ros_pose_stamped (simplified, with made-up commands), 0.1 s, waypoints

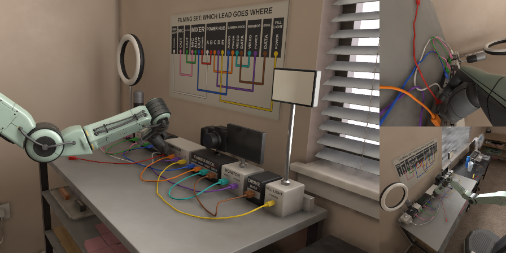R 802 131 843, 54 16 -82, -14 98 10, 0, tips 18 43 148, 22 69 150, 9 54 75, -14 52 67. Base. Camera 331 -1006 1217, 44 87 -22, 89 -45 3
pose: {position: {x: 0.8024, y: 0.1310, z: 0.8433}, orientation: {x: -0.055, y: 0.953, z: 0.068, w: 0.289}}
gripper: {position: 0.0000}
thumb: {thumb_x: 0.0182, thumb_y: 0.0427, thumb_z: 0.1485}
index: {index_x: 0.0215, index_y: 0.0695, index_z: 0.1500}
middle: {middle_x: 0.0086, middle_y: 0.0539, middle_z: 0.0755}
ring: {ring_x: -0.0138, ring_y: 0.0518, ring_z: 0.0674}
base: {forward: 0.0000, left: 0.0000, turn_left: 0.000}

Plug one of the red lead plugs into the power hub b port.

pose: {position: {x: 0.8034, y: 0.1327, z: 0.8436}, orientation: {x: -0.061, y: 0.954, z: 0.071, w: 0.285}}
thumb: {thumb_x: 0.0182, thumb_y: 0.0433, thumb_z: 0.1484}
index: {index_x: 0.0226, index_y: 0.0696, index_z: 0.1500}
middle: {middle_x: 0.0084, middle_y: 0.0540, middle_z: 0.0761}
ring: {ring_x: -0.0138, ring_y: 0.0518, ring_z: 0.0673}
